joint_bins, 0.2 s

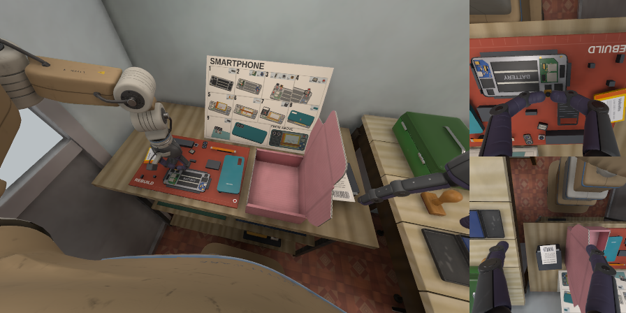R joints 148 39 -107 137 -70 43 100, 254 -239 276, 0 0 -100, 0 100 0, 126, tips 0 -74 146, 0 74 147. L joints 96 44 -112 110 -71 -4 68, 355 300 31, 0 0 -100, -4 100 0, 6, tips 0 12 130, 0 -11 130. Torso joints 482. Base. Camera 94 19 542, 57 15 -80, 25 -97 0

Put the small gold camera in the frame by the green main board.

128 128 128 128 128 128 128 255 128 128 128 128 128 128 127 128 128 127 129 127 127 0 128 128 128 128 128 128 128 128 128 128
